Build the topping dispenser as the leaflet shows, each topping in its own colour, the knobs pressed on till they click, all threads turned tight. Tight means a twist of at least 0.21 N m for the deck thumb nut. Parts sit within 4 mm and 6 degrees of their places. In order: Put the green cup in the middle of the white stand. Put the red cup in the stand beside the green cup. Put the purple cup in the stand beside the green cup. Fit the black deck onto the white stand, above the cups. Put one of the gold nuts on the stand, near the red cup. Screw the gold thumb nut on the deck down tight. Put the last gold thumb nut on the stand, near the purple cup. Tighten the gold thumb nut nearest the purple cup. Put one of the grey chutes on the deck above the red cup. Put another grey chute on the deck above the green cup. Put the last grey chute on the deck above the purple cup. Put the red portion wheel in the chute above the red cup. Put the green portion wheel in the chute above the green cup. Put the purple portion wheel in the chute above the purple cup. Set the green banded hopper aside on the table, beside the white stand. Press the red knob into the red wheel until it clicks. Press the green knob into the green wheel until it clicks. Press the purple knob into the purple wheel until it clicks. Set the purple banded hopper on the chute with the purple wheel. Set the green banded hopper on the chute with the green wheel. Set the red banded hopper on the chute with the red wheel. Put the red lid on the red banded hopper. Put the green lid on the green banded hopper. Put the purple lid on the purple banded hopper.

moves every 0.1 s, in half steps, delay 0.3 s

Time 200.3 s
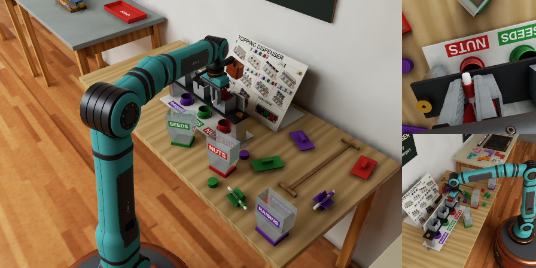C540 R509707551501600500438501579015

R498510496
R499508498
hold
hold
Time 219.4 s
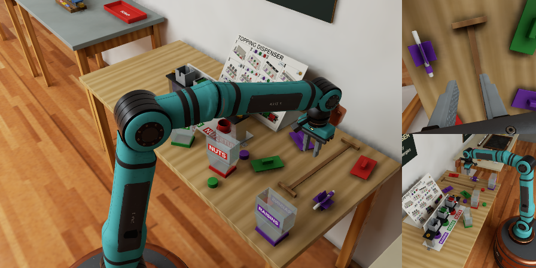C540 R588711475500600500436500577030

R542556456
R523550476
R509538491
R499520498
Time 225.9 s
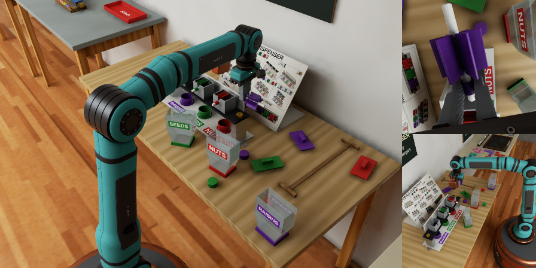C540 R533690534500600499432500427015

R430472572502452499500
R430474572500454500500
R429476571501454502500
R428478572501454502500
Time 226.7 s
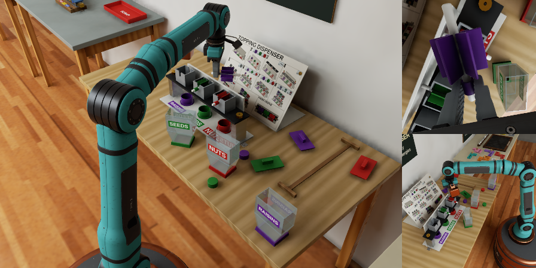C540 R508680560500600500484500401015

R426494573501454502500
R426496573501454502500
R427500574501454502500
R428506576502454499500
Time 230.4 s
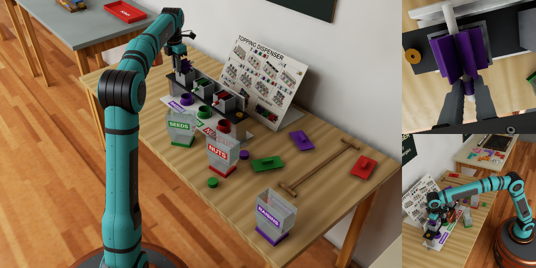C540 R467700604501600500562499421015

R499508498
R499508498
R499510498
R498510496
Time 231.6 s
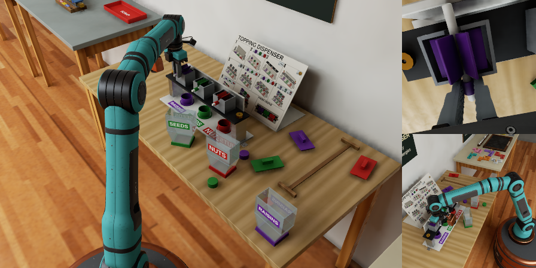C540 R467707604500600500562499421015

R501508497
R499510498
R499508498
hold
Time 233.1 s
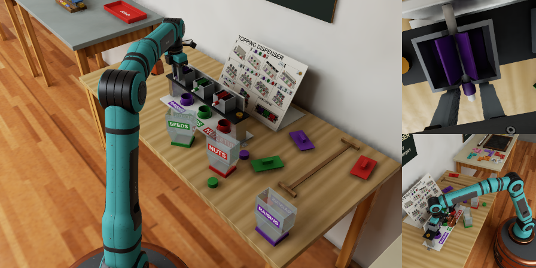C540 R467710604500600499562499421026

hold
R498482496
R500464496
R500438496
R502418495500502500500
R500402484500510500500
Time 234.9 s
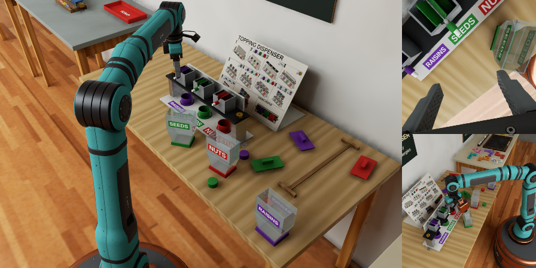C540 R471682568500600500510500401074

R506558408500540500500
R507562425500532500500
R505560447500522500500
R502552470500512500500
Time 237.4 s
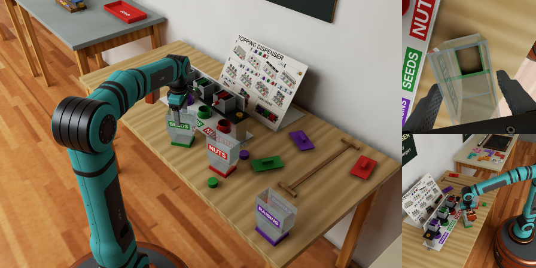C540 R473719541500600500470500405064

R499496498500500500490
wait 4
R501482497
R503464496
R511436494
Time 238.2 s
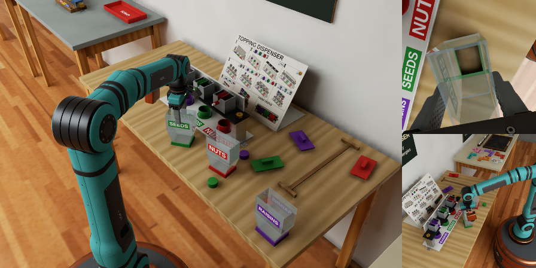C540 R473719541500600500470500405058

R523416487
R544402480500504500500
R563396474500510500500
R577396469500514500500
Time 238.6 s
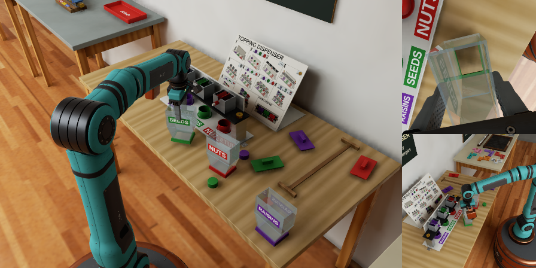C540 R474712541500600500470500405058

R585400467500518500500
R592406463499520498500
R596410463499520498500
R601416463499520498500
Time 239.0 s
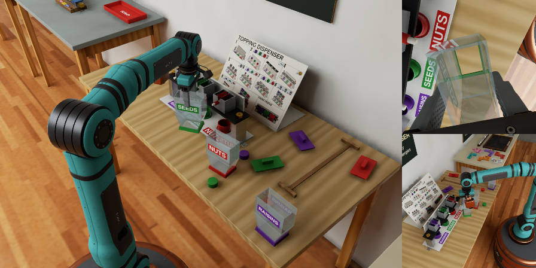C540 R486694537499600500465500407058

R605424463501520497500
R613436465501520497500
R620450469499520498500
R625476479500522500500
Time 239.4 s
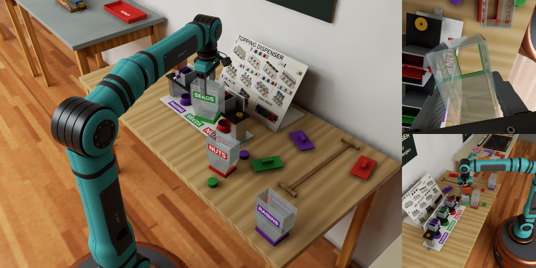C540 R501680531499600500455499411058

R628502492500522500500
R625528507500520500500
R621546520499520498500
R613562531499520498500
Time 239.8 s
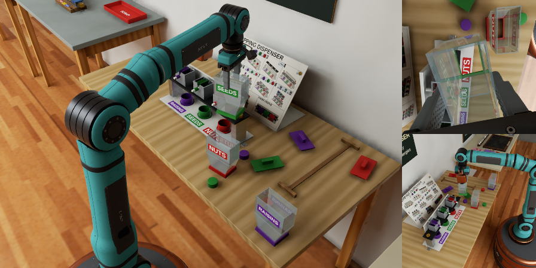C540 R525671526499600500442500419058

R605572538501520497500
R594584538501520497500
R584594536502520499500
R566604530500518500500
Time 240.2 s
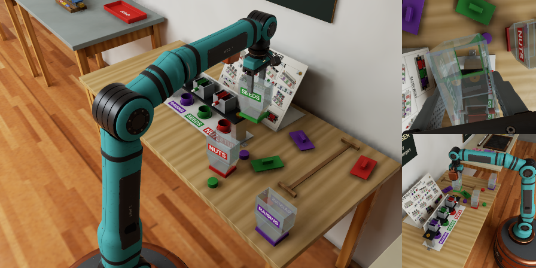C540 R546679530499600499432499427058

R552608524500516500500
R531602515
R516590507502506499500
R504566503
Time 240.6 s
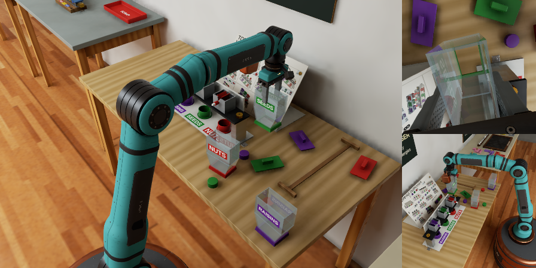C540 R561697536500600500424499435058

R500546500
R500524500
R499508498
hold
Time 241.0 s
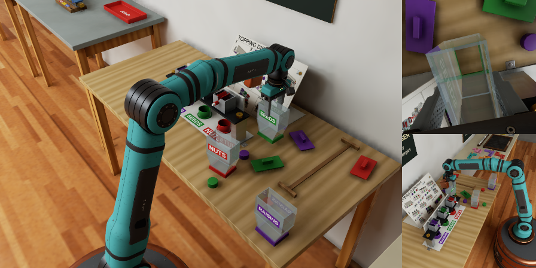C540 R564712538500600500421500438058

hold
hold
hold
hold
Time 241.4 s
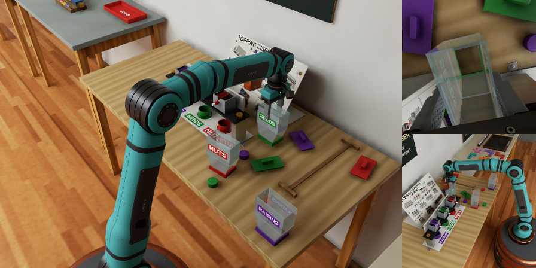C540 R564715538500600500421500438058

hold
R498498501
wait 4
R500500496499500498500
R501504493
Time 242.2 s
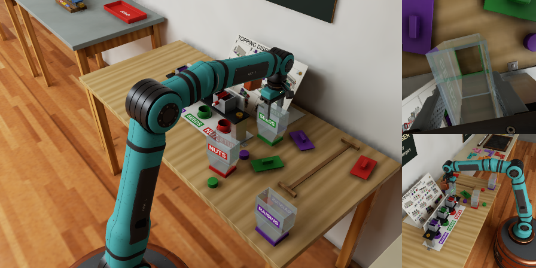C540 R564715538500600500421500438058

R500508496
R500508496
R499508498
R499508498
R499508498
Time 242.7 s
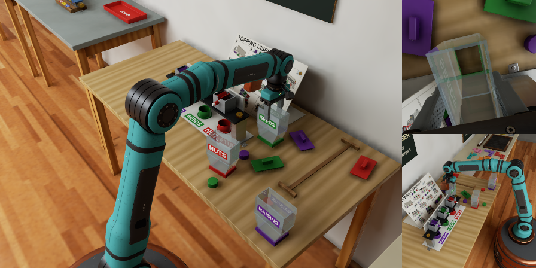C540 R564716538501600500421500438058

R499508498
hold
hold
hold
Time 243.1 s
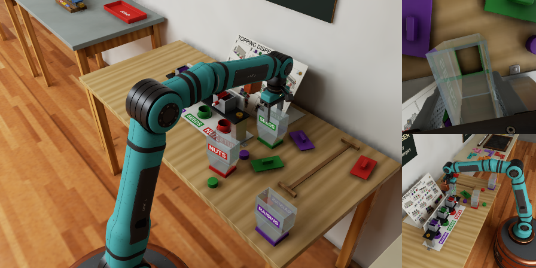C540 R564719537501600500421500438058

R499496498
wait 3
R499498498500500500510
hold
hold
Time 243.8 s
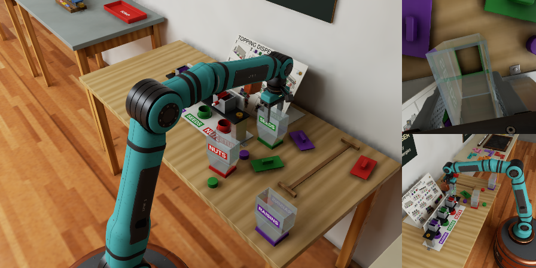C540 R564719537501600500421500438058

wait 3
R499482498
R499464498
R498442496
R499432494
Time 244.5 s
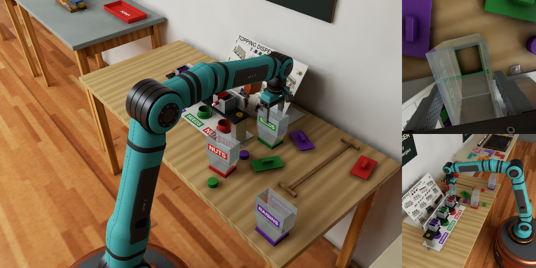C540 R564719537501600500421500438068

R496434480501498502500
R493444458500494504485
R486462425501488511500
R481478399504480516500
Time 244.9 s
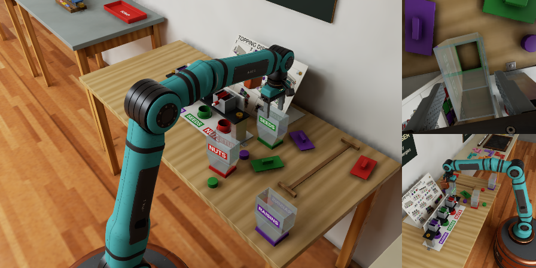C540 R564712537501600500421500438068

R477498380506474524500
R475512375509470525500
R475526375510468526500
R476534377510468526500
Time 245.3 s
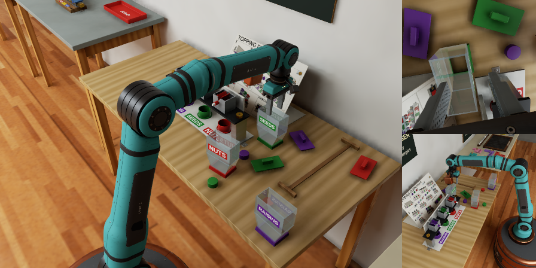C540 R562703526495600501426497433053

R475542379511468528500
R476548381513468527500
R476550381514470526500
R476552381516470525500
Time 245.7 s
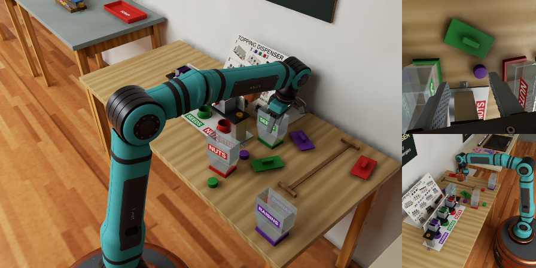C540 R558707504479598505441491420053

R476550381516470525500
R477552383518470524500
R477552387517472523500
R478554393516476521500
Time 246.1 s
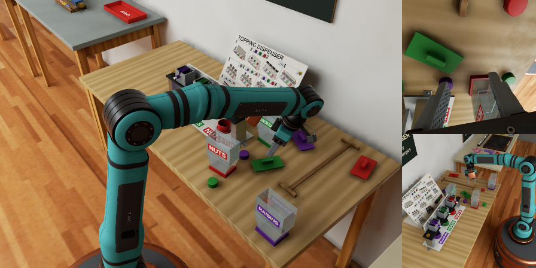C540 R554716483462592508459491409053

R482556414511482517500
R488558436508490510500
R492552465
R496540484
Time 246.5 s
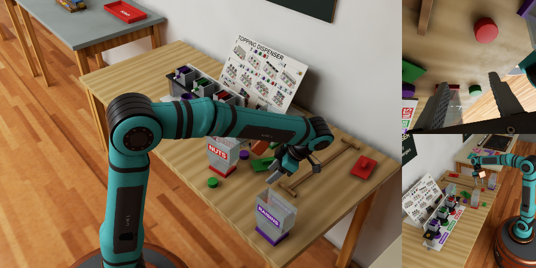C540 R550725463448585511477498403053

R498524496498498501500
hold
hold
hold
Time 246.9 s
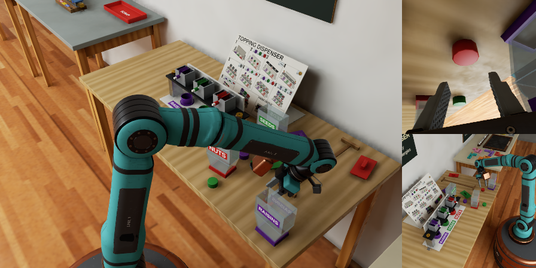C540 R549735454444582511481501402053

hold
hold
R496498502
hold
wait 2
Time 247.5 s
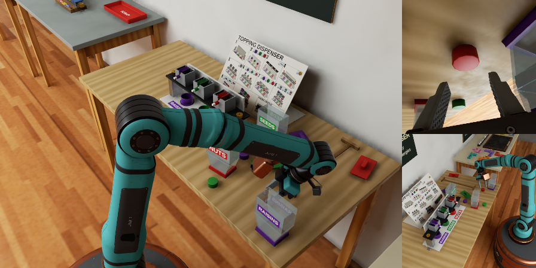C540 R549737454443582510482500402053

R497504499
R497512499
R499526498
R499536498
R499540498
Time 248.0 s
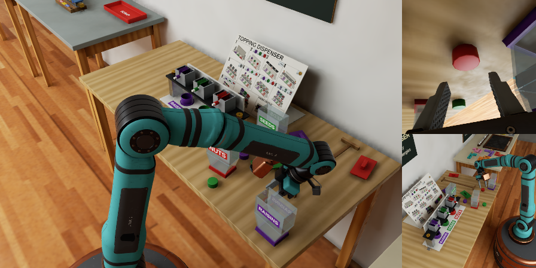C540 R549737454444582510482500402053

R500536500
R498526501
R498514501
hold
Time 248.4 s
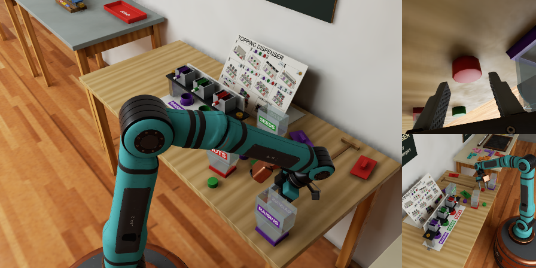C540 R549743454443582510482500402053

R497500499
R497498499499502498460
R497498499500502500460
R498498501500500500460
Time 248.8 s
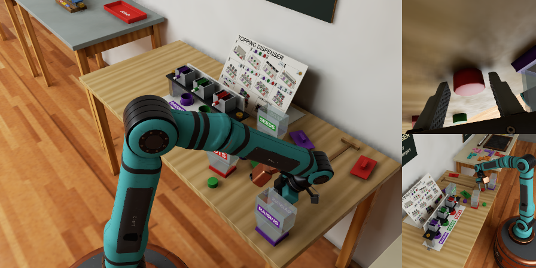C540 R549747454443582510482500402053

R498498501500500500490
R498498501500500500490
R497498499502500499490
hold
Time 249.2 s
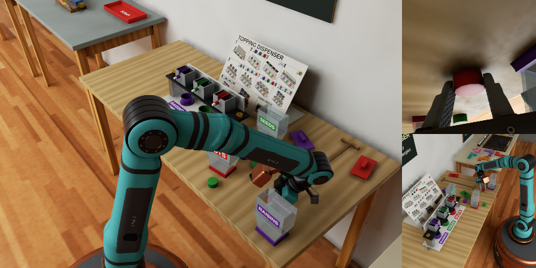C540 R549747454444582511481500402039

hold
R498498501
hold
hold
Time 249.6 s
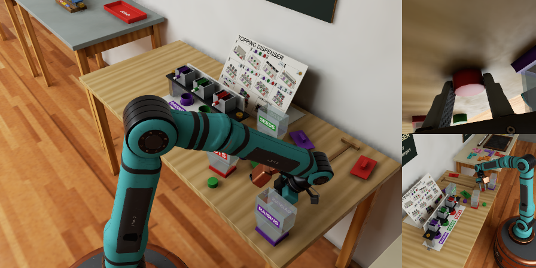C540 R549747454444582511481500402039

hold
R498482501
R498464501
R495434503502500499500
R490414508504500495500
R478396521510498490500
R465388535515496482500
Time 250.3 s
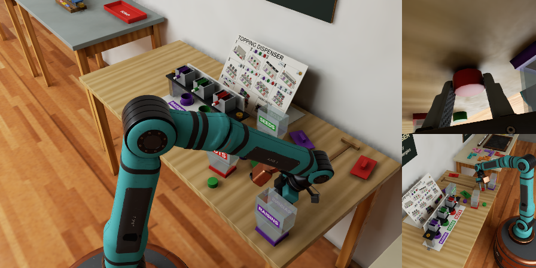C540 R549744454444582511481501402039

R448394551522494474500
R437406564527492469500
R426422573529490466500
R417432577528490464500
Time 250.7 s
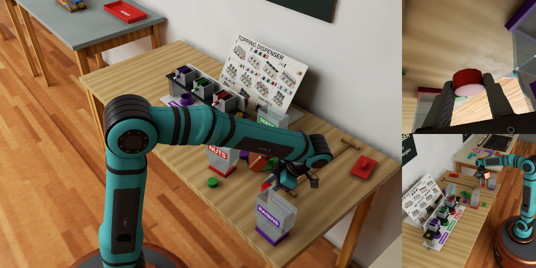C540 R546728457448584515482507402039

R412442580528490464500
R409448580527492462500
R406454579524492461500
R403456574524490460500
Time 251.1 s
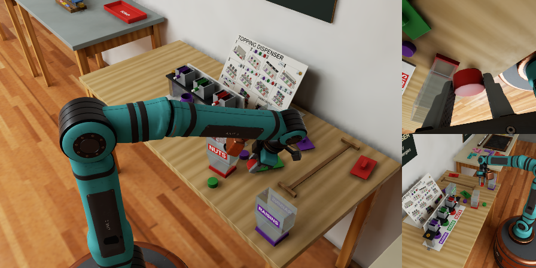C540 R536714468462589525490523403039

R400456571522490461500
R399456569521490459500
R400458567519490460500
R399462562518490458500
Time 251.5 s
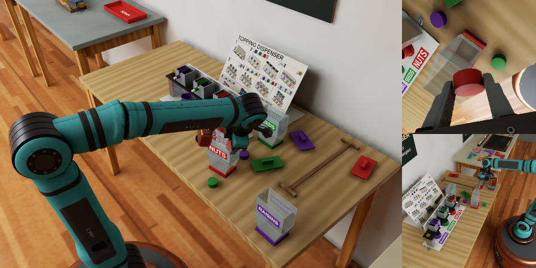C540 R519705482482591537503538408039

R406468558516492462500
R412476555514492463500
R419486556511494466500
R424500558509494467500
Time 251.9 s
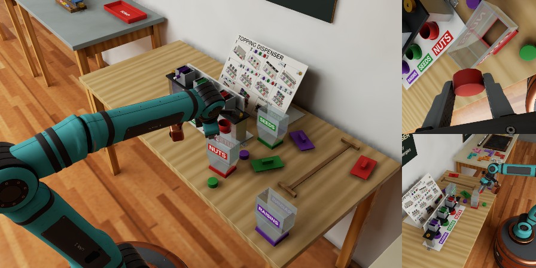C540 R499697496505587548521546414039

R431512561509494467500
R448532572508494464500
R467550585508494461500
R496560593507494459500
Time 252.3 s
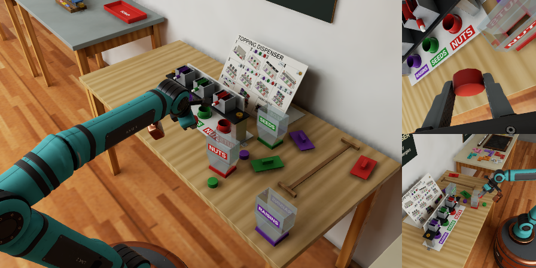C540 R485694506522581555535546418039

R525556596506494458500
R551546593506496460500
R571534591502496462500
R578524585502498470500
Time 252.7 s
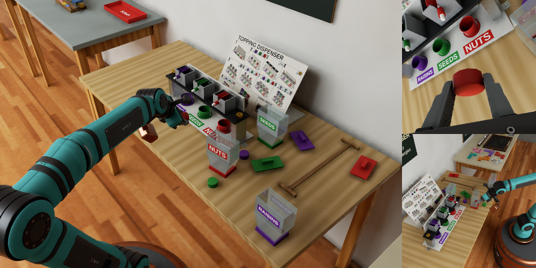C540 R478701519538571559547540421039

R578512571501498477500
R567506555501500486500
R551500538501500490500
R535500526
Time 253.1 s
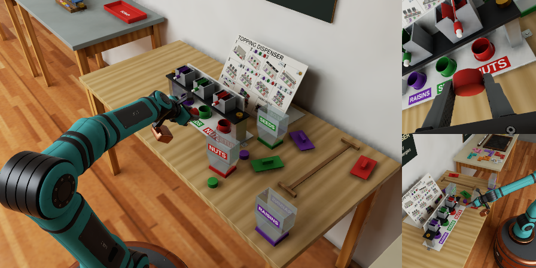C540 R489708536552559562557530423039

hold
hold
hold
hold
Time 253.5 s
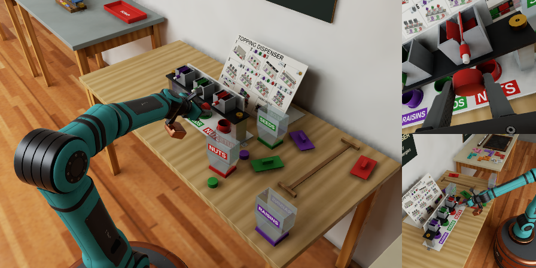C540 R499709544555555562559526424039

hold
hold
hold
R501496497
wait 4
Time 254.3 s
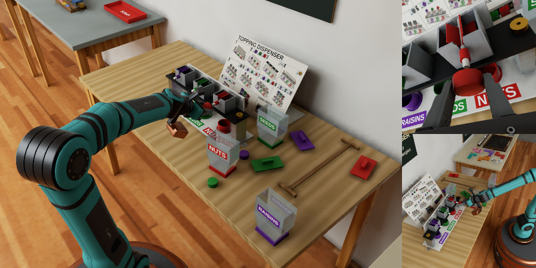C540 R500709545556555562559526424039

R502498499
R505498502500502500500
R509498504
R510498506
R510498506
R508498507
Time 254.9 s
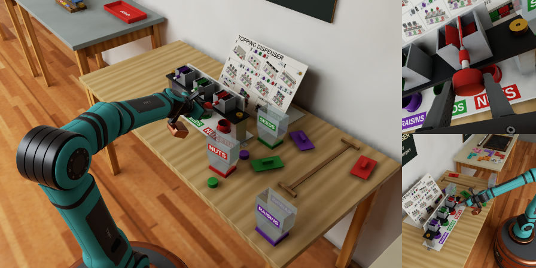C540 R501709545556555562559526424039

R508498507
R510498506
R510498506
R510496506
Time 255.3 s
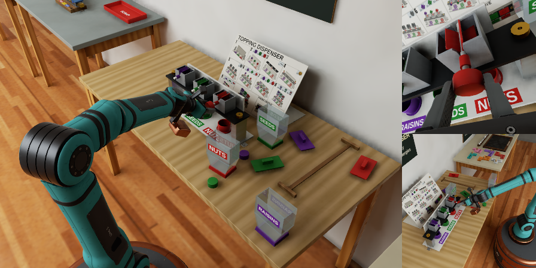C540 R503709547556555562559526423039

R510498506
R510498506
R510498506
R508498507
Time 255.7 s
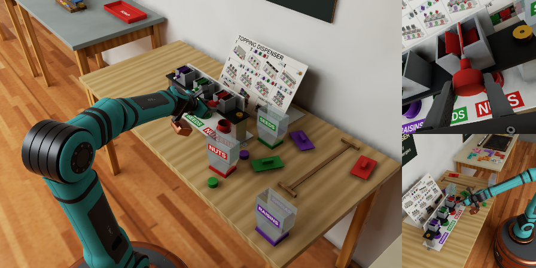C540 R504709548556555562559526423039

R507498505
R506498503
R503498501
R502498499
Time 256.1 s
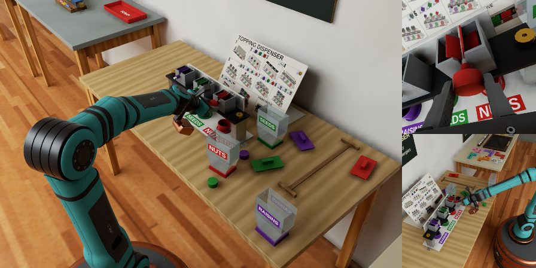C540 R506709549556555562559526423039

R499498498
R498498496
R497498495
hold
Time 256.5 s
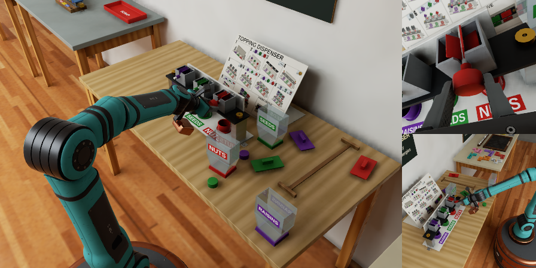C540 R506709549556555562559526423039

hold
hold
hold
R499498498500500500510
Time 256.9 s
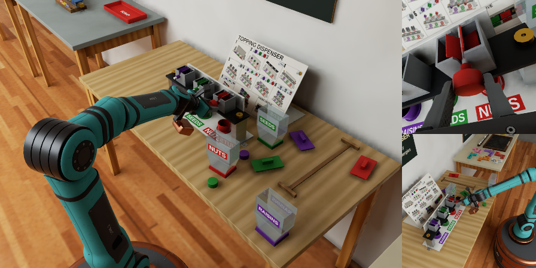C540 R506709549556555562559526423039

hold
hold
hold
hold
hold
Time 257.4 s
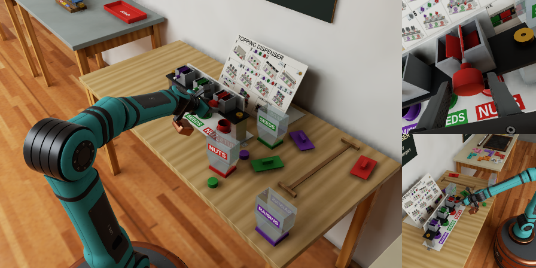C540 R506709549556555562559526423049

R492490489
R480480477
R464464460502500504500
R453456448505502509500
R449456441511506519500
R451462440515510528504
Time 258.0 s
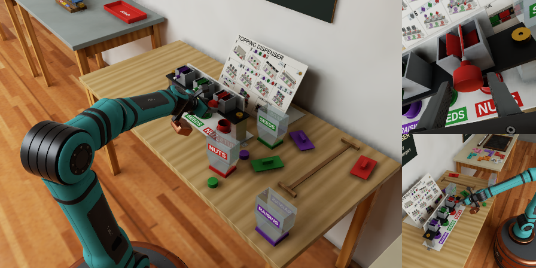C540 R504707546556555562559526423049

R456472444519512535500
R461480450519512540500
R467488452519514540500
R469492451518514540500
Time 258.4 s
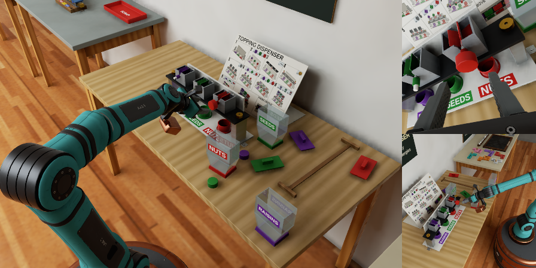C540 R495700536552558563551538423053

R471498447516514541500
R473500446516514541500
R477506446515514540500
R480508447513516541500
